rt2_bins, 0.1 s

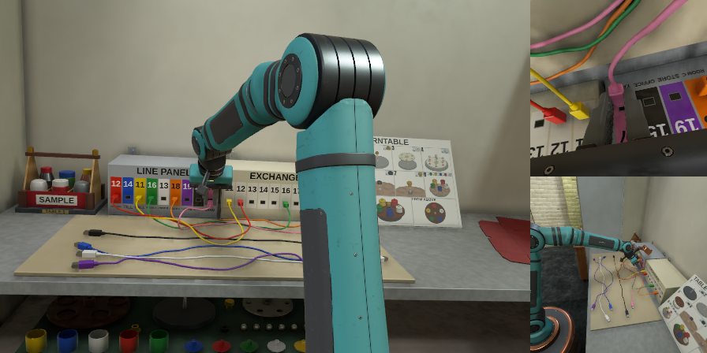R 872 68 66, 57 -10 -81, 17 99 0, 14. Camera -344 260 381, 94 -27 -19, -26 -96 6

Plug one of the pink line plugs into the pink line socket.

0 130 128 128 128 128 128 255
